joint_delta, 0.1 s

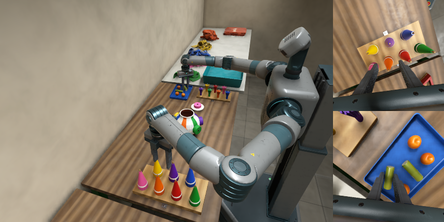R joints 71 47 -66 60 -106 92 -113, 711 -509 20, 0 0 -100, 84 54 0, 27. L joints 112 68 -103 103 -80 95 -71, 547 461 206, 0 0 -100, -96 26 0, 62. Torso joints 651. Base. Camera 285 1012 930, 31 -75 -59, -94 -34 -5

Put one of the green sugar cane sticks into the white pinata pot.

R500500500501500499500496 B500500500
